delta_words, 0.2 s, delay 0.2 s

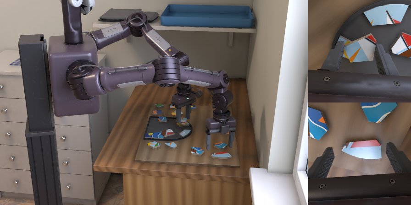R 265 825 1475, 0 100 1, 97 0 24, 86. L 134 818 1721, 0 100 0, -74 1 -67, 50. Base. Camera 883, 0 39 92, 100 0 0

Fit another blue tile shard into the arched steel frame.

R right 7 down 7 near 12 ccw 4 L left 22 down 11 near 43 cw 19 close 11 B500500500
